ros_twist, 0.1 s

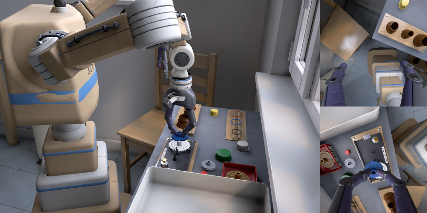R 360 -270 861, 1 0 -100, -71 71 -1, 7, tips 0 -12 146, 0 12 146. L 386 135 923, 0 0 -100, 0 -100 0, 126, tips 0 75 146, 0 -74 147. Base. Camera 160 -1008 1311, 17 89 -43, 98 -19 0

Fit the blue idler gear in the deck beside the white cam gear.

right_twist: {linear: {x: -0.007, y: -0.005, z: -0.005}, angular: {x: 0.00, y: 0.00, z: 0.00}}
right_gripper: {position: 0.000}
right_thumb: {thumb_x: 0.000, thumb_y: 0.000, thumb_z: 0.000}
right_index: {index_x: 0.000, index_y: 0.000, index_z: 0.000}
left_twist: {linear: {x: 0.003, y: 0.002, z: -0.002}, angular: {x: 0.00, y: 0.00, z: 0.00}}
left_gripper: {position: 0.126}
left_thumb: {thumb_x: 0.000, thumb_y: 0.000, thumb_z: 0.000}
left_index: {index_x: 0.000, index_y: 0.000, index_z: 0.000}
cmd_vel: {linear: {x: 0.000, y: 0.000}, angular: {z: 0.00}}
